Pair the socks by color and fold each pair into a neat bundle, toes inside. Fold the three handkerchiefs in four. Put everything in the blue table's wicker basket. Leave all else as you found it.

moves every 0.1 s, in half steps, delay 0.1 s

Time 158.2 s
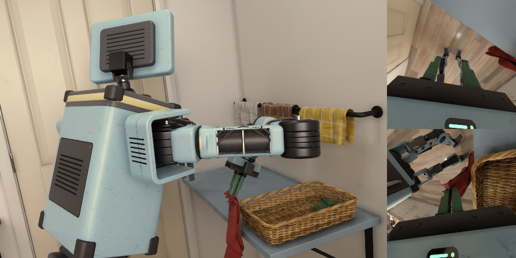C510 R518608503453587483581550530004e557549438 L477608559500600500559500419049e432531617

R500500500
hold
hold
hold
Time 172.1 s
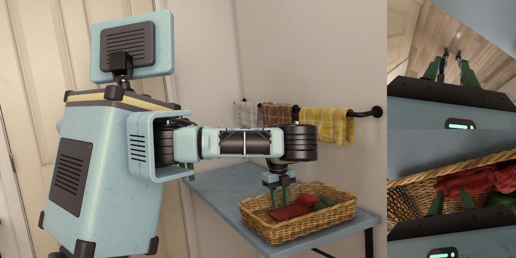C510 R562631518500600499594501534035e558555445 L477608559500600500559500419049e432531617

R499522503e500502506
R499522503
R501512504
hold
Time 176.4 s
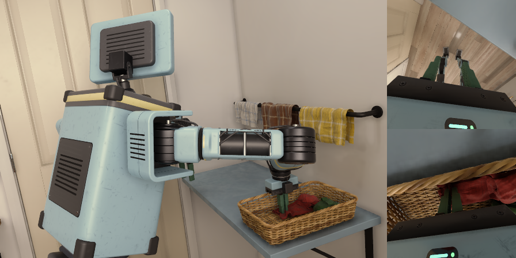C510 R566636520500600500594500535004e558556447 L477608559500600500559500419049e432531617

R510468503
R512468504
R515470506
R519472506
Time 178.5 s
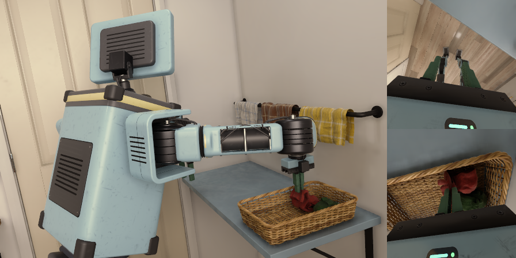C510 R584621526500600500594500534004e559551455 L477608559500600500559500419049e432531617

R535510509502500493500
R531514510502500493500
R527514510502500493500
R522514507502500495500
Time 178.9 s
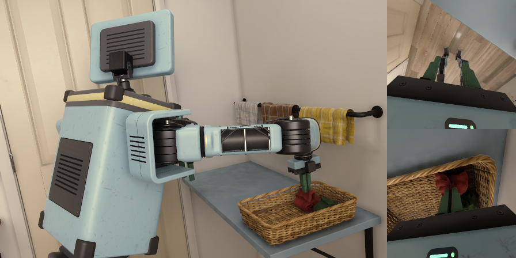C510 R591623528505600501594495534004e559553458 L477608559500600500559500419049e432531617

R516512503502500495500
R507506502
hold
R500500500
hold
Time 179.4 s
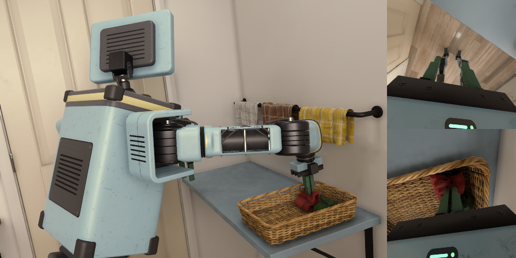C510 R593625529507600502594493534004e559553459 L477608559500600500559500419049e432531617

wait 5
R500502500
R503506501
R503510501
R503510501501500502500
R503510501
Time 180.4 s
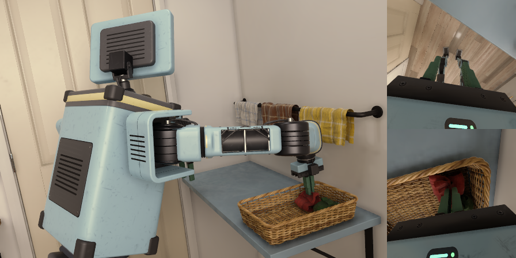C510 R594626529507600502594493534004e558554460 L477608559500600500559500419049e432531617

R503510501
R503512501
R503512501
R503512501
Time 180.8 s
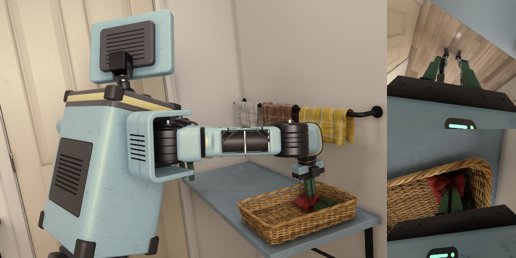C510 R594629529506600502594493534004e558556461 L477608559500600500559500419049e432531617

hold
hold
R500500500
hold
hold
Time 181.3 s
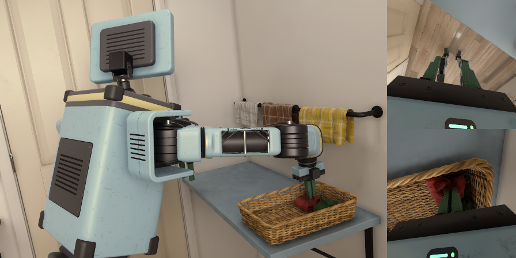C510 R594630529506600502594493534004e558556461 L477608559500600500559500419049e432531617

hold
R512498504501500497517
R527494510502500493521
R532486512504500486500
R529478511506500481504e502482493
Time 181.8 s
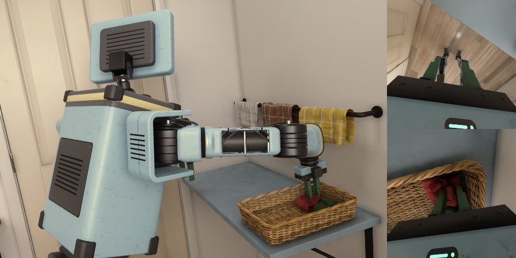C510 R599628531512599504593488534025e558556462 L477608559500600500559500419049e432531617

R517458505508500480500e505470477
R504438501508500480500
R492438496506500485500
R484450491503500490503
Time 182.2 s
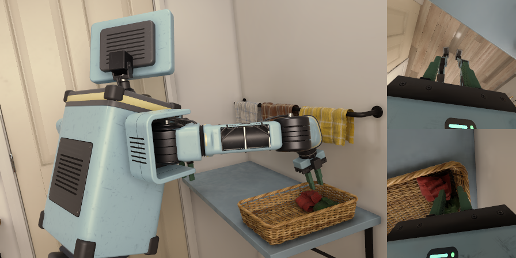C510 R600617532525596509591473533028e559549456 L477608559500600500559500419049e432531617

R474458481
R463460473501500497500
R455464467
R454468465499500498503
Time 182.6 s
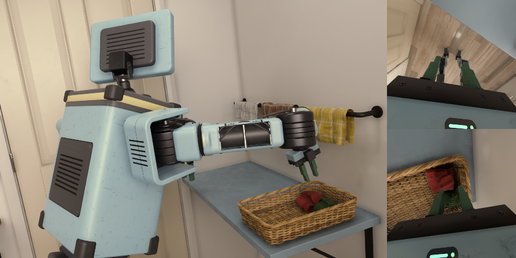C510 R593608526528595510590470533031e559545446 L477608559500600500559500419049e432531617

R455472463499500498500
R456474464
R458478464502500499500
R460480463501500497504
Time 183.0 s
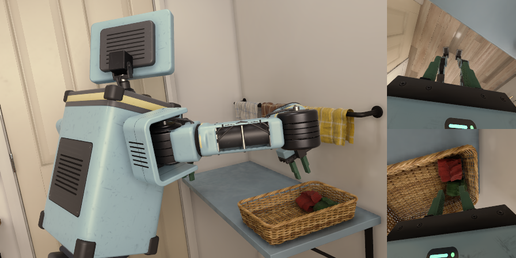C510 R583602518530595511589468532034e557543436 L477608559500600500559500419049e432531617

R461482461
R462484458
R465486459499500498500
R470490462
